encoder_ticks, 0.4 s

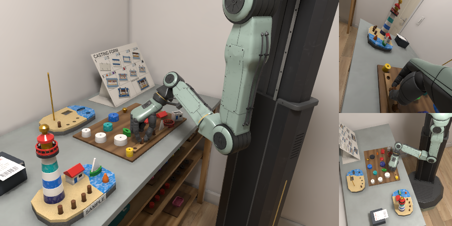R joints 89 -8 117 40 -98 -69, 222 -322 44, 6 -1 -100, 98 -17 6, 0, tips 19 40 148, 22 67 150, 8 52 87, -13 48 76. Torso joints 702. Base. Camera 692 549 634, -51 -74 -43, -84 54 6
3063,1960,3382,2502,935,1259,0,19,40,148,22,67,150,8,52,87,-13,48,76,702,0,0,2048

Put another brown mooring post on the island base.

3063,1963,3393,2503,924,1268,0,21,55,144,24,53,145,8,52,81,-13,49,71,702,0,0,2048
